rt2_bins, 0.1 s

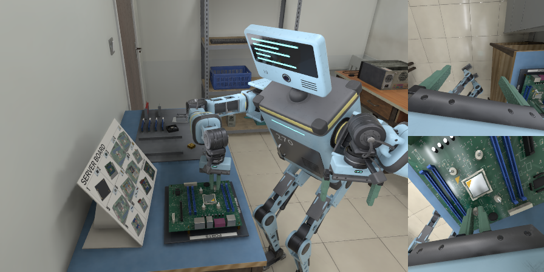R 517 -35 63, 0 -1 -100, 72 -69 0, 12. L 380 379 225, -1 0 -100, 71 -71 -1, 110. Base. Camera 1043 647 751, -50 -72 -48, -82 58 -1

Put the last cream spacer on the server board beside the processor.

0 128 128 126 128 128 128 255 128 128 128 128 128 128 0 128 128 128
